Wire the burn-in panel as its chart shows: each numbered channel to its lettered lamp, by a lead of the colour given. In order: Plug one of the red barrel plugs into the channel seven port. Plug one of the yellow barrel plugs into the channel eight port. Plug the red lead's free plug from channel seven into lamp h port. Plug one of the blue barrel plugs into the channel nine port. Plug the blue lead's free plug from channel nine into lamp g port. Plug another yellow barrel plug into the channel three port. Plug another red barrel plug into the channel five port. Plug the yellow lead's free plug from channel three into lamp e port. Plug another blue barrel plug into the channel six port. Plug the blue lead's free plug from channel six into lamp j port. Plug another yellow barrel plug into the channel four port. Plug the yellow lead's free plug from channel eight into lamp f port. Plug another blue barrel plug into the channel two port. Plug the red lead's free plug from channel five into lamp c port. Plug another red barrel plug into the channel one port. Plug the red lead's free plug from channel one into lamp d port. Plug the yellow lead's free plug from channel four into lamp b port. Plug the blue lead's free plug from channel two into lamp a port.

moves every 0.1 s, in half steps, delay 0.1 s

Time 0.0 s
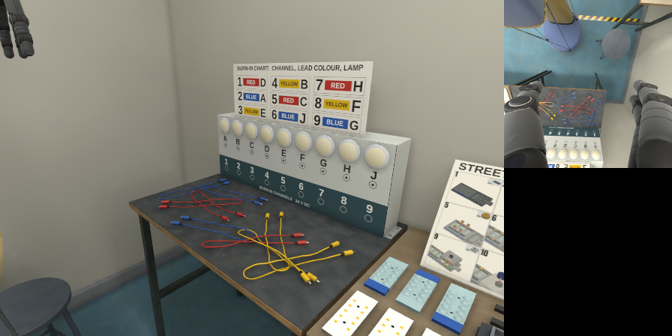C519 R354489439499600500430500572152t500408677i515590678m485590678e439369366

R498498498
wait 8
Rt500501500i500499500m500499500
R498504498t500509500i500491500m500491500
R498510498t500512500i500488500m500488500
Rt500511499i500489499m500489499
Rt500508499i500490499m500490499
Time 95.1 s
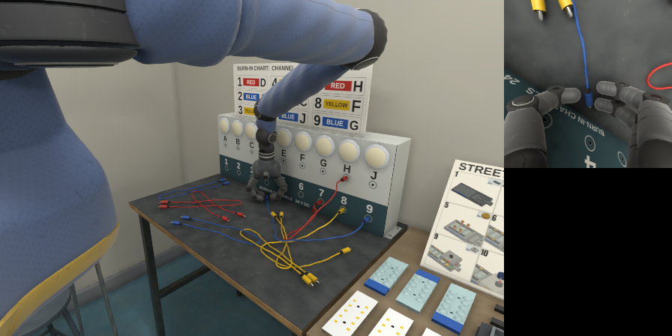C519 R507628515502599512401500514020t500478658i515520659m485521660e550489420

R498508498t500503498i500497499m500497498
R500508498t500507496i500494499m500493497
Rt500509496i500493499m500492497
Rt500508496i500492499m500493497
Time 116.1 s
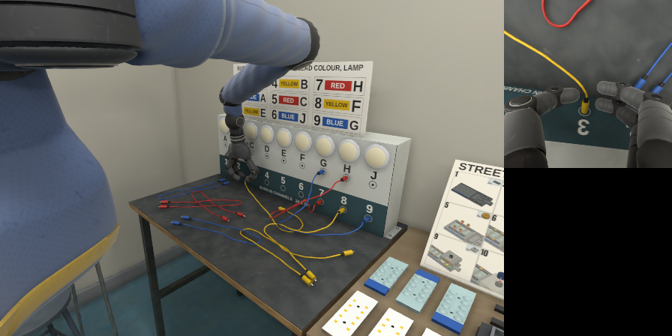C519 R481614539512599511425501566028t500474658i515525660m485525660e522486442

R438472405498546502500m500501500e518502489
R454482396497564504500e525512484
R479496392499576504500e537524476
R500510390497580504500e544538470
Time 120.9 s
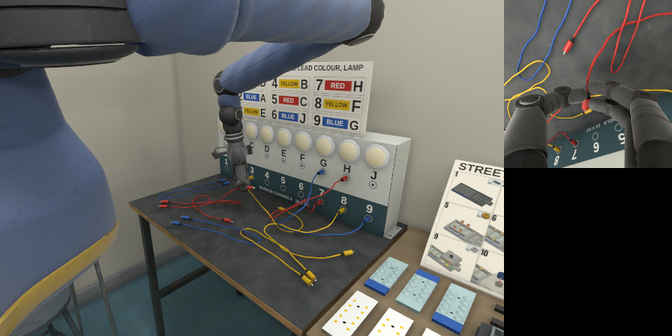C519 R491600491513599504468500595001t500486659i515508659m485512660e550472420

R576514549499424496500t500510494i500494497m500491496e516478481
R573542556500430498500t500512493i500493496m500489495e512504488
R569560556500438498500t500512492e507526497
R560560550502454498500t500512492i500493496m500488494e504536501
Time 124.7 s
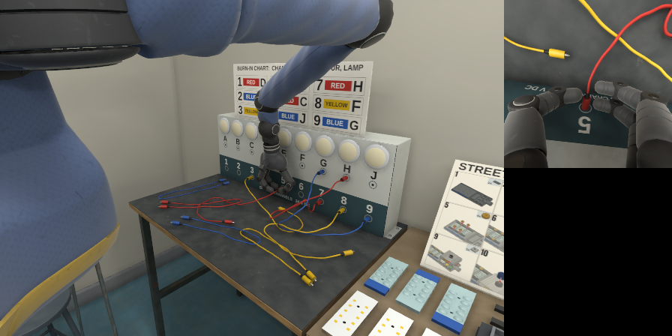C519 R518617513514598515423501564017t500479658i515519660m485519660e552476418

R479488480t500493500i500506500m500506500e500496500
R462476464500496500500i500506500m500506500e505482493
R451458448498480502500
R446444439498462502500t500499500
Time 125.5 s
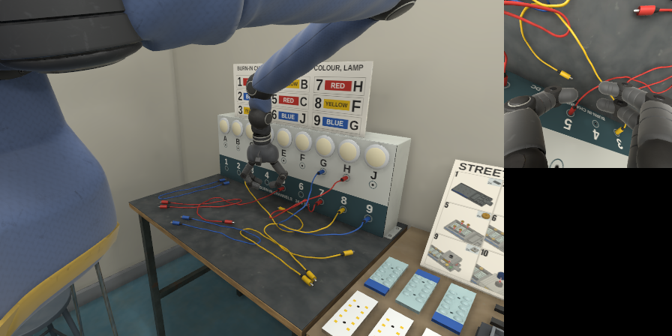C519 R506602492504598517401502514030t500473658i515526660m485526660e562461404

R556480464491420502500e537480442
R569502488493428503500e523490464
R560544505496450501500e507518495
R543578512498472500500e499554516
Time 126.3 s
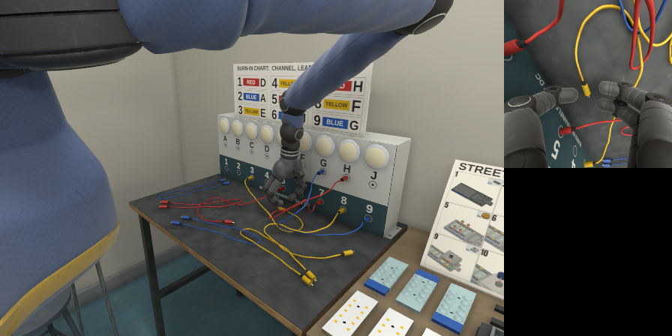C519 R523618490494599510409499459030t500473658i515526660m485526660e569474397

R498504500e502522498
hold
hold
hold
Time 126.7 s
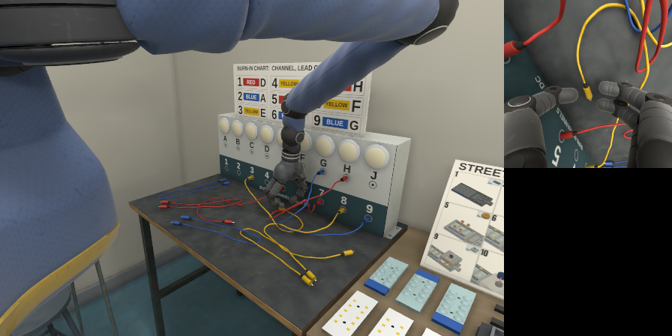C519 R523619490495599511409500459030t500473658i515526660m485526660e569476396

R500520502t500504500i500496500m500496500
R501542506t500504499i500498499m500497499
R501546504500500498500t500503500i500497500m500497500
R499530504t500502499i500498499m500498499
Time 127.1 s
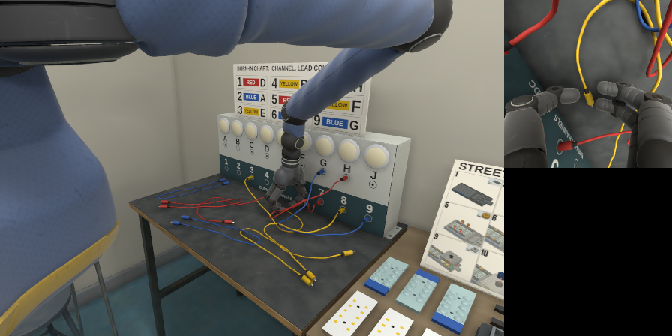C519 R524627491495599511409500459024t500476658i515523660m485523660e568481399

R496518499t500505498i500496499m500496499
R498510498t500503501i500497502m500497501
Rt500502499i500499501m500497499
Rt500505498i500495501m500494498
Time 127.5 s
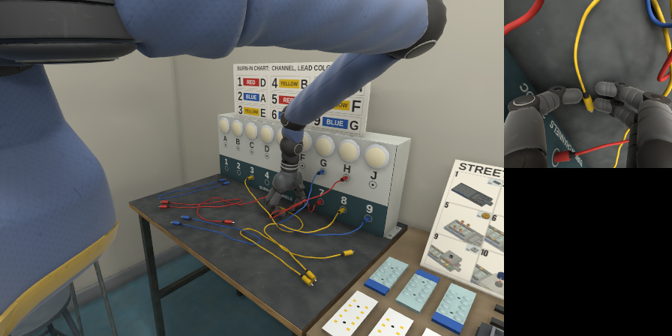C519 R523628491495599511409500459018t500480657i515520657m485520660e567482400

Rt500509496i500492499m500491496
Rt500508496
R502498498t500507498i500492500m500494498
R500488498t500506498m500494499
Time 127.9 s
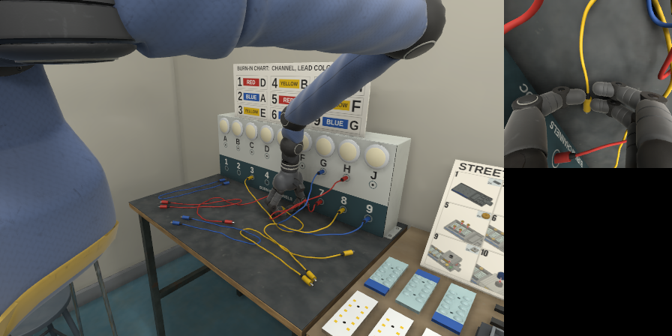C519 R524629491495599511409500459006t500485655i515514656m485514657e567482400

R498476498t500507497i500496501m500493498
R496464497t500505498m500494499
R496462499t500502500i500500502m500496500
R496468499
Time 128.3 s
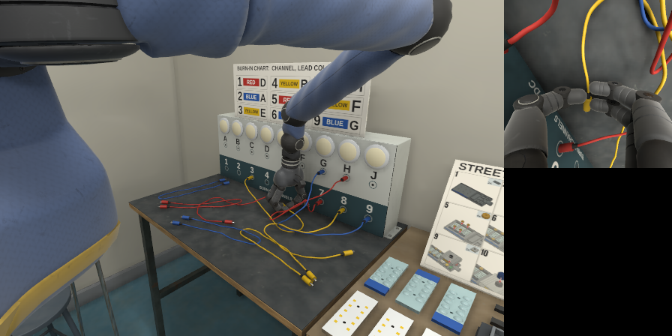C519 R524623491496599511409501459004t500486657i515511657m485514659e569479398

R498482498t500503499i500500501m500495499
Ri500499500
R498496500t500504498
R498496500m500495498
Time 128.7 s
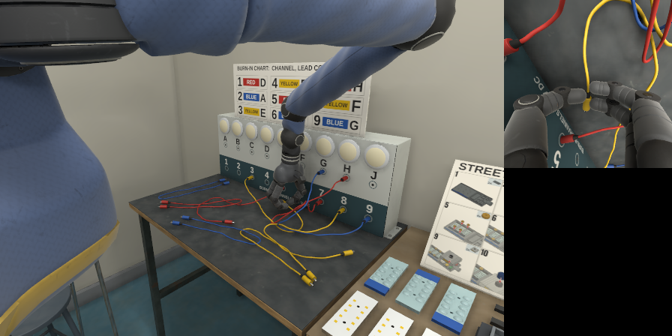C519 R524621491495599511409500459003t500486658i515511658m485513660e569479397

Ri500499500
hold
R492482499
R484458499
R474430499500512500500
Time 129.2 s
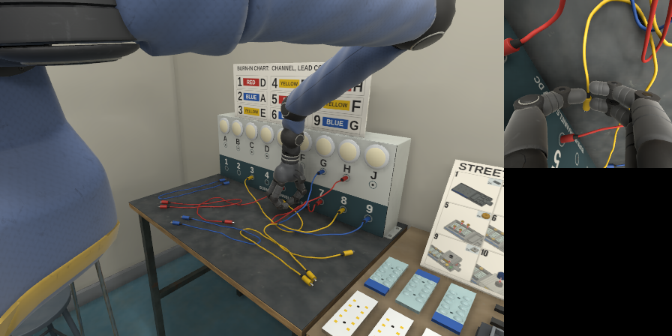C519 R523617491496599511409501459003t500486658i515511658m485513660e569477397

R466408496500532500500e504462491
R460402499500552500500t500505498i500498499m500494498e503476492
R455414500500568500500t500506497i500497499m500493498e497492504
R452430505500578500500t500508496i500496498m500491497e483490523
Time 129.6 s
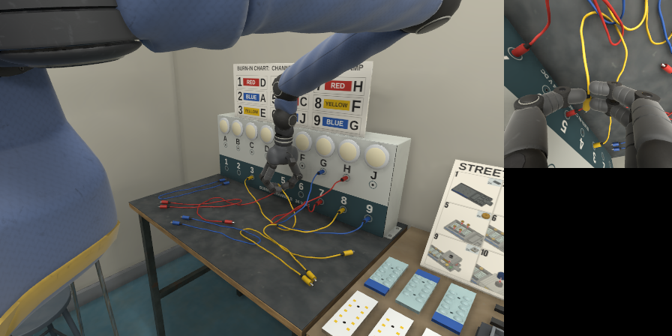C519 R516601491498599513401500486003t500486658i515510658m485513660e570471395

R448440515500582500500t500510495i500495498m500490496e472486540
R452450528500582498500t500511494i500494497m500489495e462490554
R476464553500580498500t500512493m500488494e454496563
R503478570500572498500i500494497
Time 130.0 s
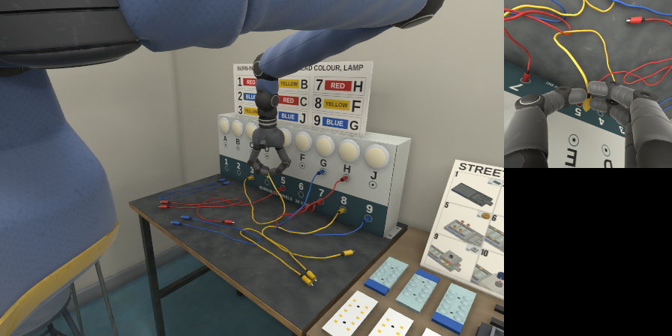C519 R507589495506599512411500545001t500487658i515508658m485513660e562468405

R524488566500544500500
R533496551500518500500m500487494
R527496531
R512496514
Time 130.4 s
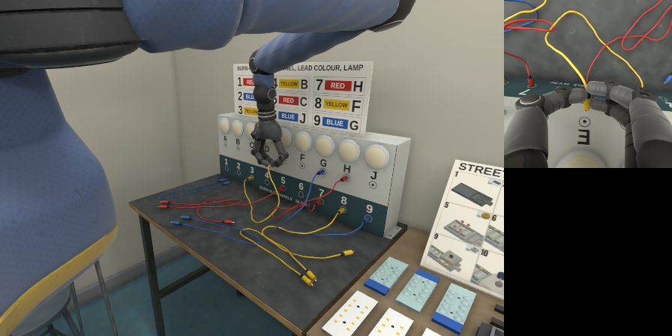C519 R513588508509599509427500569000t500487658i515507658m485513660e558469411

Rt500511494i500496498m500488495
R498496500t500507496i500499500m500491497
Rt500506497i500500501m500492497
Ri500499500
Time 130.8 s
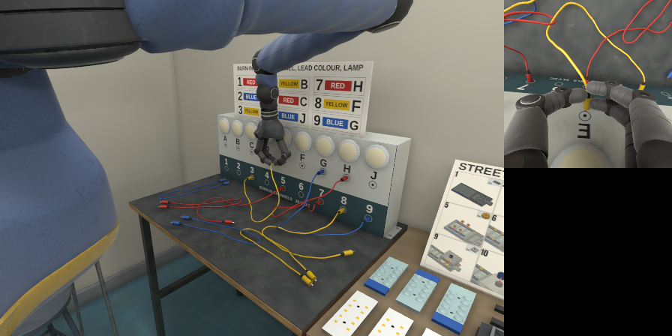C519 R513587510510599510427500568000t500487659i515507658m485513661e557469411

hold
R502496500503500496500
R507496505508500491500
R510496510507498493500
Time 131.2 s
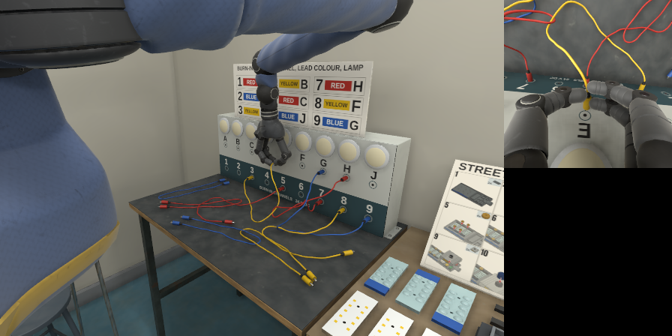C519 R514587510511599511427501568001t500487659i515508659m485513661e558469411

R508500510
R508500510500500498500
R508498510
R508496510
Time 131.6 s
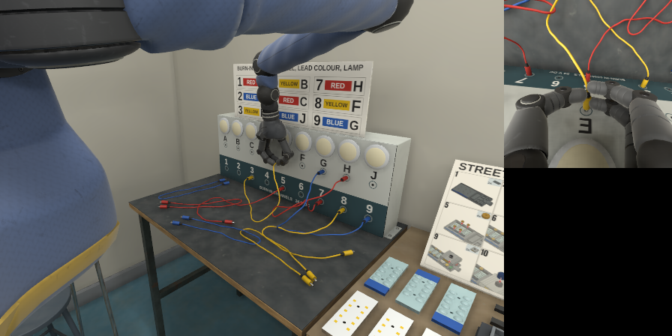C519 R517588513514598513427501568001t500487659i515508659m485513661e557469412

R510494510t500507496i500498499m500491496
R510496510t500509494i500497498m500490495
R508496510t500510494i500496498m500489495
R503498507t500511493i500496498m500488494
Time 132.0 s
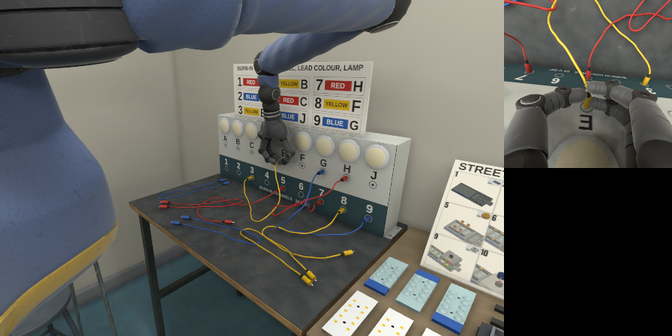C519 R518588514514598513427501568001t500487659i515507658m485513661e557470412

R498498500t500512492i500495497m500487493
R496496497t500513492i500494497m500486493
hold
R496496497
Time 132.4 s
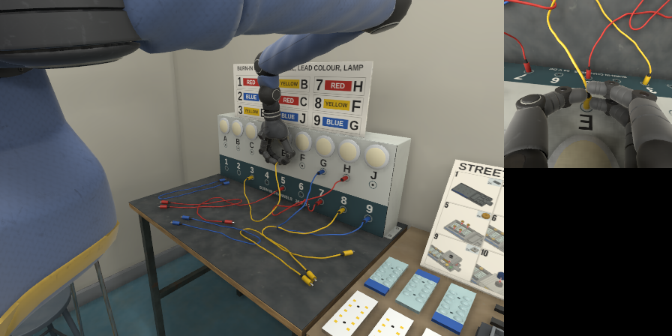C519 R518588514514598514427501568000t500487659i515507658m485513662e557470412

hold
Rt500512493i500495498m500487494
Rt500509494i500498499m500490495
Rt500501497i500504500m500497497
Rt500494499i500510501m500504498
Rt500492499i500511501m500506498
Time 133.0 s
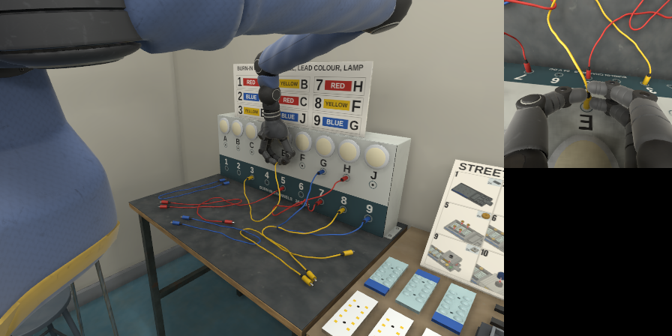C519 R518588514514598513427501568004t500486659i515510659m485514661e557470412

Rt500492500i500510501m500506499
Rt500496500i500505501
Rt500499500m500501500
R496496497m500501500
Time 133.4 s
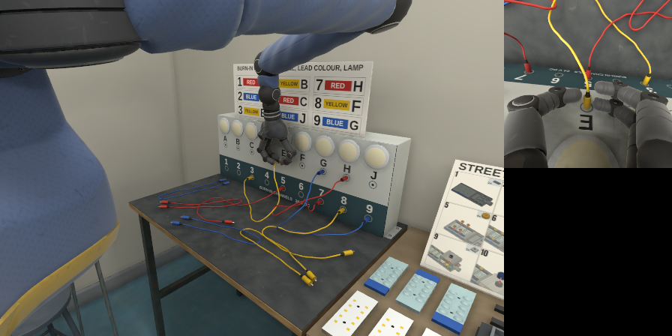C519 R518588513514598514427501568018t500479658i515519660m485519660e557470412

R484494487t500494500i500506500m500506500
R467490469
R442484453e503486494
R421480443500502500500e489460506
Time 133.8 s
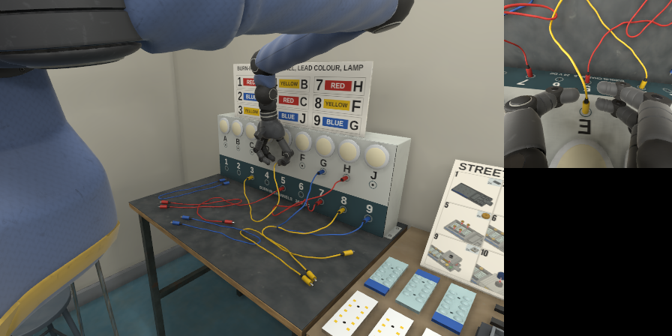C519 R511587508514598514427501568029t500474658i515525660m485525660e558468411

R405496462498504502500i500501500e470474529
R398524493497506504500e451510554
R403544531497508504500e436534571
R413546561498508502500e425540578
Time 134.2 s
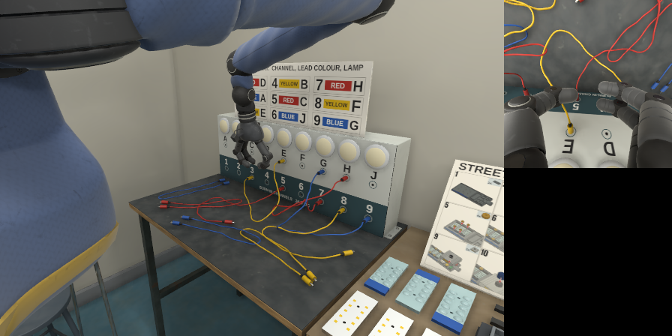C519 R491590506513598513430500571030t500473658i515525660m485525660e548467421

R421546575498508502500e419544576
R423544577499508504500e415546572
R425542578499508504500e412548567
R425542578500508502500e404548566
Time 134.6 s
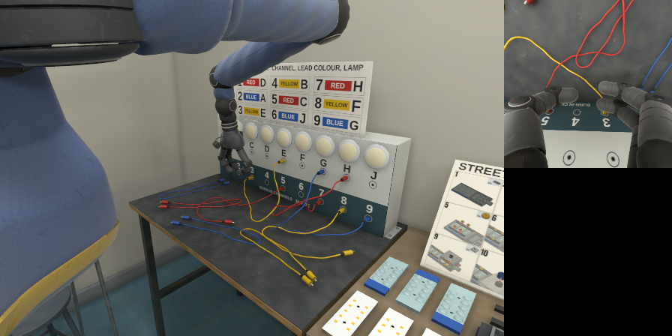C519 R475601522512599509434501575030t500473658i515525660m485525660e529475437

R428544580502506502500
R432546583502506502500
R445544587502506500500
R460544592502506500500
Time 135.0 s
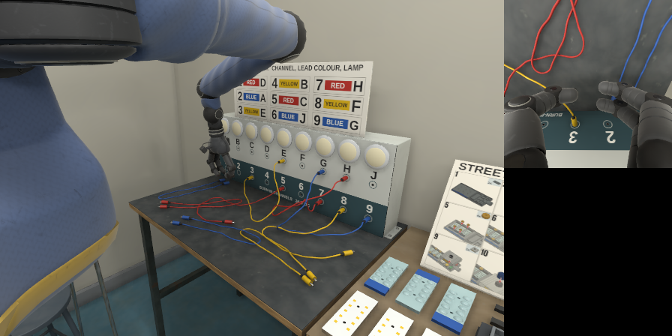C519 R459613543510599507439501579030t500473658i515525660m485525660e507486449

R482538586502504500500e396544536
R499528569502502500500
R508514546
R508508524
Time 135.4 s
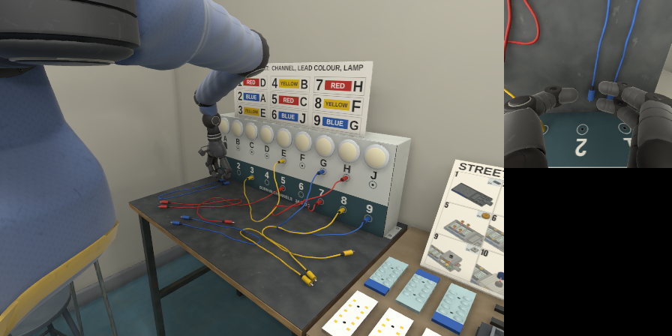C519 R458619556510599506440501580030t500473658i515525660m485525660e489493455

R506500509
hold
hold
R500518498502504500500t500502500i500498500m500499500
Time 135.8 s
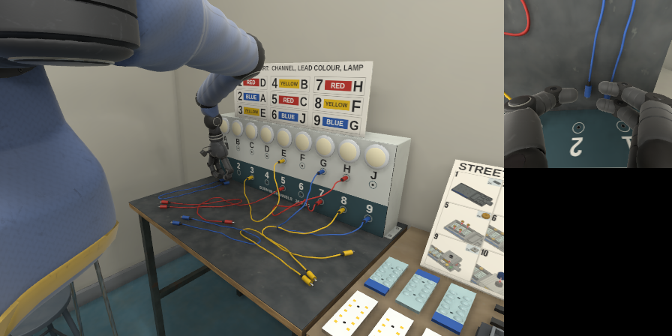C519 R459619557510599507440500580030t500473658i515525660m485525660e488494455

R502538498502506500500t500506500i500495500m500496500
R502540498t500505500i500495500
R500526498t500504500i500495500m500496500
R499510494t500498500i500499500m500500501
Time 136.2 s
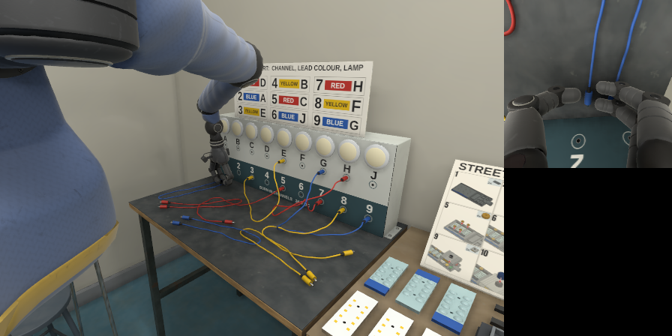C519 R460627557510599507442500582021t500478658i515521660m485522660e487500455

R500502488t500501499i500498499m500498500
R505500487t500506497i500495497m500495498
R504502491t500510495i500492496m500491496
R501502494t500508496i500493497
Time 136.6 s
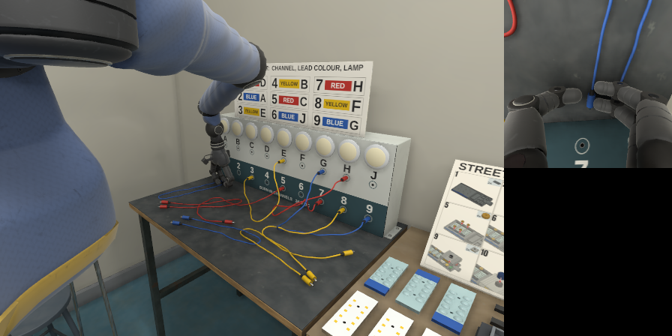C519 R461628555510599508442499581008t500484655i515515657m485515657e490500454

Rt500504499i500496499m500496499
Rt500494504i500505503m500504503
Rt500493505i500507504m500505504
hold
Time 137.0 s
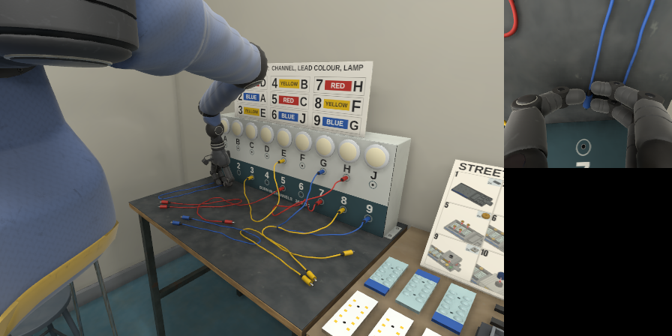C519 R461628555510599508442499581013t500481658i515517659m485518659e490500454

Rt500498501i500503501m500502501
R498498498i500502501
hold
hold
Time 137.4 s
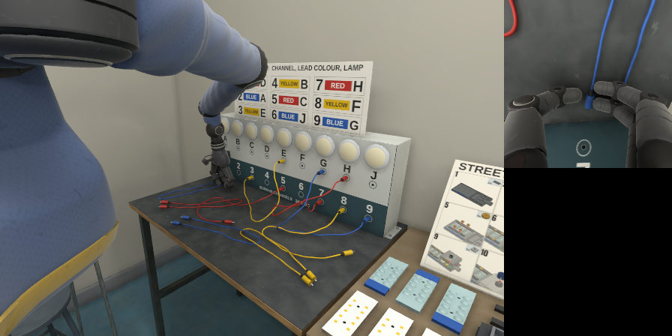C519 R461628555510599508442499581017t500479659i515518660m485519660e490500454

R495500495m500499500
R491502494
R493506495i500502501
R494510497i500502502
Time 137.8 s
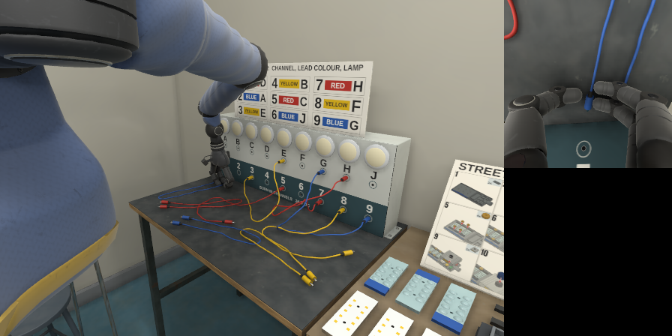C519 R460628555510599508442499582017t500479658i515518658m485519660e490500454

hold
Rt500505500i500498502m500495499
Ri500497502m500495500
R497508495m500495500
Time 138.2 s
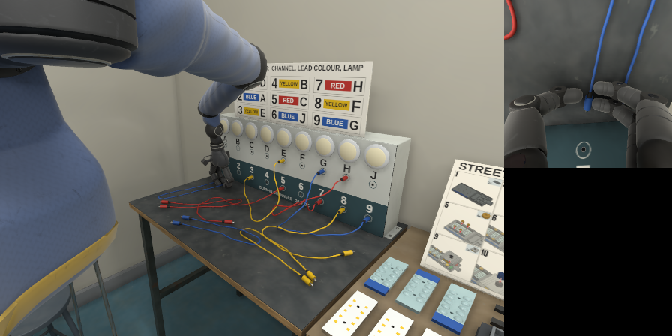C519 R460628555509599508442499582011t500483658i515517658m485515660e489500454

Rt500503501i500497502m500495500
Rt500503501m500499500
Rt500498501i500497502m500501500
Ri500497502
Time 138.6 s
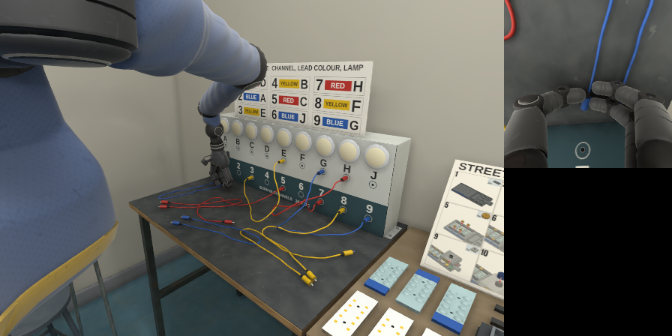C519 R460628555509599508442499582007t500484658i515514658m485514661e490500454

hold
Ri500497502
Ri500497502
hold
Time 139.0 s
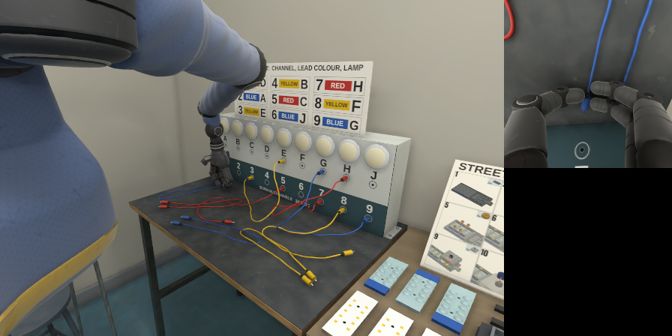C519 R460628555509599508442499582008t500483658i515513658m485514660e489500454

Ri500497502
Rt500503499i500500501m500497499
Rt500507497i500497499m500494497
Rt500511494i500493497m500490495
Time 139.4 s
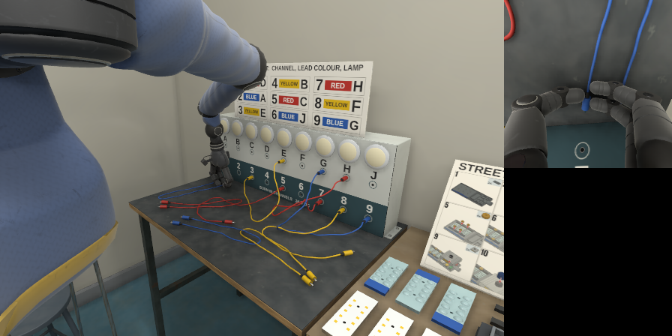C519 R460628555509599508442499582005t500485658i515512658m485513660e490500454

Rt500510494i500492497
Ri500493498m500491495
R499496496t500509495m500490496
R499488496i500495499
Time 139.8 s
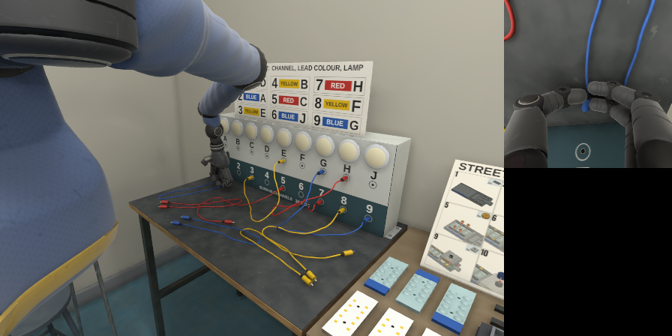C519 R460629555509599508442499582001t500487657i515509657m485513659e490500454

R498476498t500510495
R498466498t500507497i500497500m500492497
R499464496t500504498i500500501m500494498
R496470497t500505498i500499500
